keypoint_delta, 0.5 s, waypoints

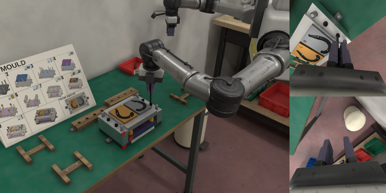R 151 568 1498, 0 100 -1, -4 1 100, 28. L 29 591 929, 0 100 4, 98 1 -18, 6. Base. Camera 754, 0 56 83, 100 -1 0

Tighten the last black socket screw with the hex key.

R500500500 L501500501479500516507500473 B500500500
